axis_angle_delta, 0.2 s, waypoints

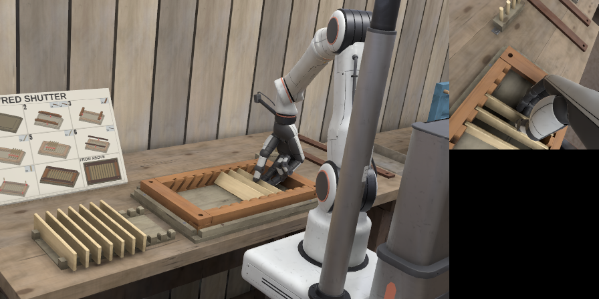R 488 -165 55, 2 59 -81, -4 -81 -59, 17, tips 21 47 177, 34 85 179, 9 85 178, -14 60 83, -31 58 75. Base. Camera -679 1062 725, 70 -63 -33, -64 -76 11

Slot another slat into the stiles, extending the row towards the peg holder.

gripper: 1.7; thumb: 0.1 0.0 -0.1; index: 0.0 0.0 -0.1; middle: 0.0 0.0 -0.1; ring: 0.0 -0.2 0.7; little: 0.0 -0.1 0.5
base: 0.0 0.0 0.0
